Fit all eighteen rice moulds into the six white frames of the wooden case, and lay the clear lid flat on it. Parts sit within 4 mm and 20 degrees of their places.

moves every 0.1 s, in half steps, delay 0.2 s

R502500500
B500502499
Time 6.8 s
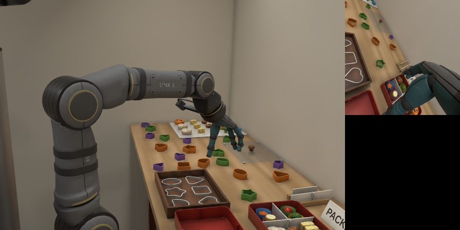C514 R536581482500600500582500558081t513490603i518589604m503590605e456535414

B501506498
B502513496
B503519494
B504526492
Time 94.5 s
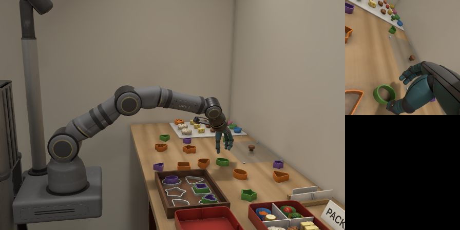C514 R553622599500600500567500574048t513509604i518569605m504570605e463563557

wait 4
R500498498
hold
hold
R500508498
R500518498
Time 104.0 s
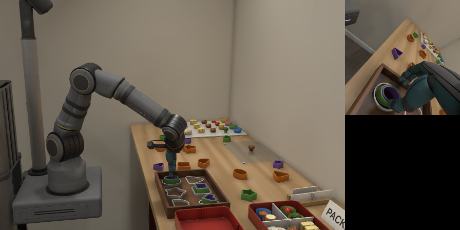C514 R501622549500600500504500600042t513512605i518566605m504566605e435541535

R485480612500512500500
R485492616500512500500
R487498616502512500500
R489500618502512500500
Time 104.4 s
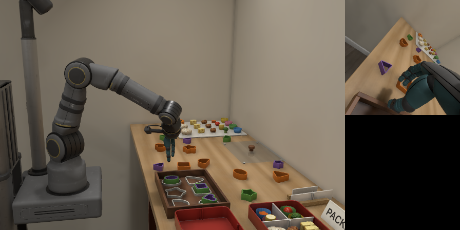C514 R499616567500600499511501599042t513512605i518566605m504566605e428538543

R489500616502512500500
R487500616500512500500
R487498616500512500500
R485498616502512500500
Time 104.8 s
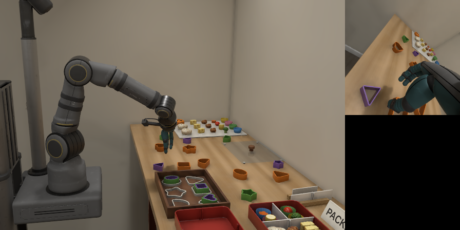C514 R497616592500600499520501598042t513512605i518566605m504566605e425537549

R485498616502512500500
R485500616502512500500
R485500616500512500500
R485502616502514500500
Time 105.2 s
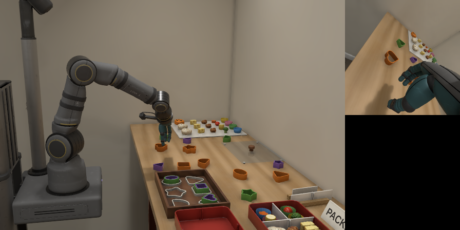C514 R494616613500600499527501596042t513512605i518566605m504566605e428537552

R485508616502514498500
R487518604502512498500
R489530584502508500500
R493534556500506500500
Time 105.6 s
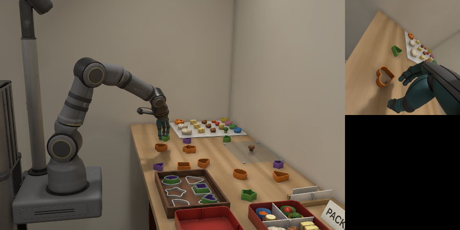C514 R491617632500600500534500594042t513512605i518566605m504566605e432539556

R498532528
R500522510
hold
hold
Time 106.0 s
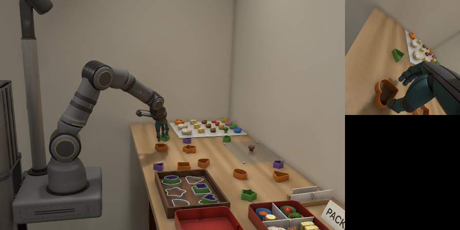C514 R490623642500600499538501593042t513512605i518566605m504566605e438542562

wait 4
R502498496
hold
hold
hold
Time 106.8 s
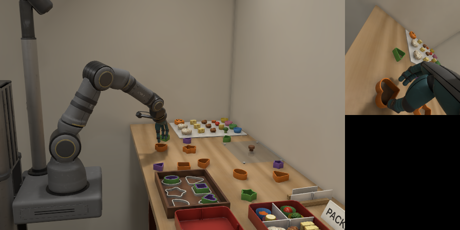C514 R490624642500600500538500593042t513512605i518566605m504566605e438543563

R500508500t500498500i499503500m500502500
R500520500t500492500i499508500m500508500
R500530500t500490500i500511500m500510500
R500534498i500508500m500508500
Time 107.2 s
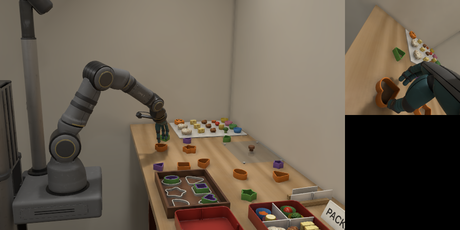C514 R490625642500600500538500593047t512509605i518569605m504569605e439543563

R500530498
R500524498
R502514498
hold
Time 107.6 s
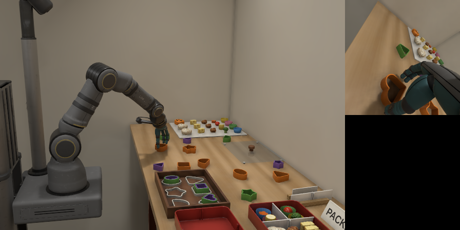C514 R490631642500600499537500593063t512502605i518577605m503577605e441545564

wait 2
Rt500502500i500497500m500497500
Rt500504500i500495500m500495500
Rt500504500i500495500
Rt500504500i500495500m500495500
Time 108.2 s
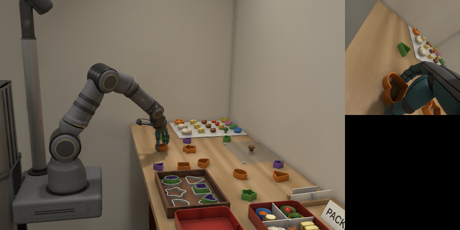C514 R490632642500600499538500593062t512502605i518577605m503576605e442545564

Rt500504500i500495500m500495500
Rt500504500i500495500m500495500
Rt500499500i501500500m500499500
Rt500504500i500498500
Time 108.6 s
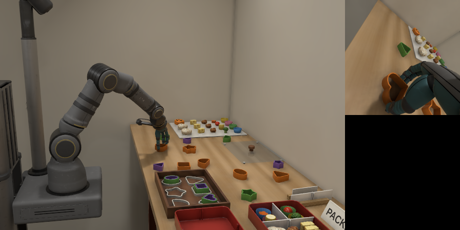C514 R490632642500600499538500593052t513506605i518570605m504570606e442545564

R500498500t500507500i500497500m500499500
R500486500
R500472498t500507500i500496500m500497499
R500448496502502500500
R502428494502504500500
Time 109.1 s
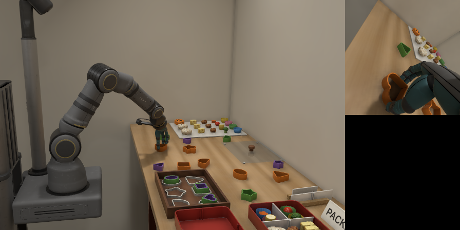C514 R490631642500600499538500593050t513507605i518569605m504570606e441545564

R506412482500514500500
R512410466500524500500
R519430452500536500500
R523460444500540500500
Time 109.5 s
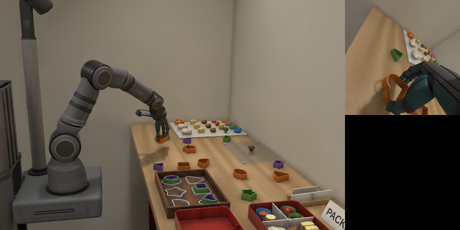C514 R491620641500600500541500591049t513507605i518569605m504569605e436541562

R525484442500544502500
R527496440500544500500
R527500442500544500500
R527500444500544500500
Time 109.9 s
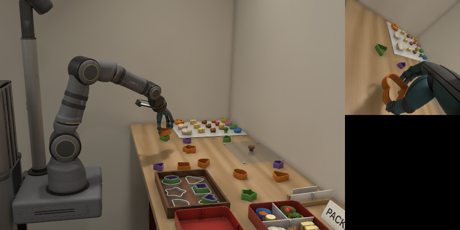C514 R494610632500600500561500579049t513507605i518569605m504569605e426537559

R529500444500544500500
R531500444498544500500
R533498444498544500500
R533498446500544500500
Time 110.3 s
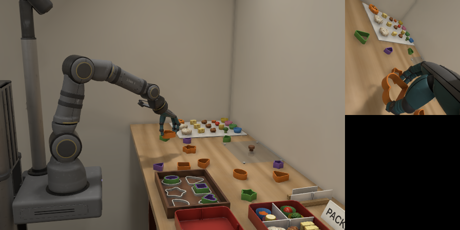C514 R500610620500600501583500556049t513507605i518569605m504569605e422536557

R531500446500546500500
R529500444500546500500
R527500442500546500500
R527498440500544500500
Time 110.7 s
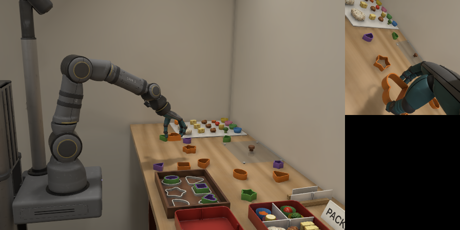C514 R504610612500600500594500533049t513507605i518569605m504569605e421536557

R525500440500544500500
R523500438500544500500
R519500436498544500500
R515500434498544500500
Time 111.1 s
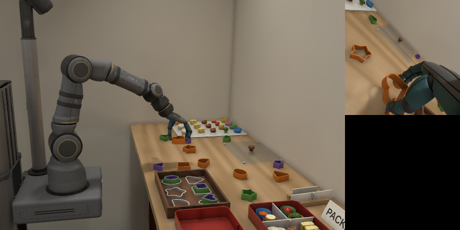C514 R510610599500600500600500502049t513507605i518569605m504569605e421536556

R513498432500544500500
R511500432500544500500
R509500432500544500500
R509500432500544500500t501506500m500498500
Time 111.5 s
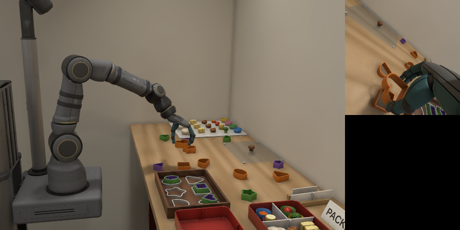C514 R512610589500600500597500477049t513507605i518569605m504569605e422536556

R509500434500544500500
R511498432498544500500
R511500434498544500500
R513498434500544500500
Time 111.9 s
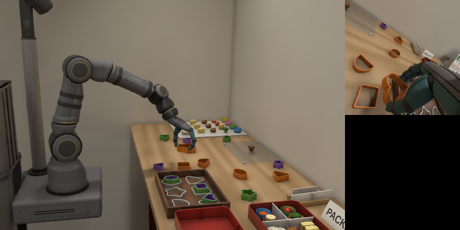C514 R513610576500600501587500451049t513507605i518569605m504569605e422536556

R513500436500544500500
R515500436500544500500
R517500436500544500500
R519500438500544500500
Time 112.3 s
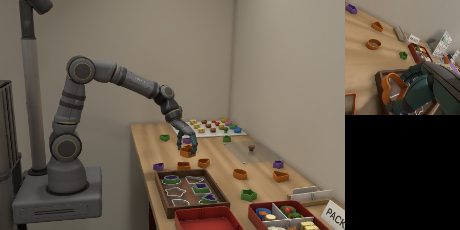C514 R515610563500600500567500426049t513507605i518569605m504569605e427537556

R519500438500544500500
R519500440498544500500
R519500438498544500500
R521500440500544500500
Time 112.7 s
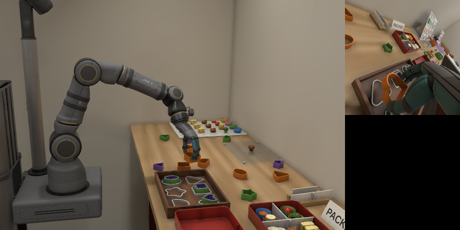C514 R518610553500600500546500411049t513507605i518569605m504569605e431539556

R521500438500544500500
R521500438500544500500
R519500438500544500500
R519500438500544500500
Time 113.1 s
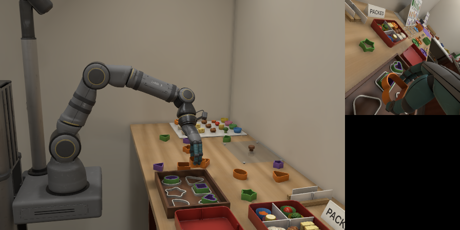C514 R522610542500600500520500402049t513507605i518569605m504569605e439542557

R519500440498544500500
R521500440498544500500
R521500440500544500500
R521500438500544500500
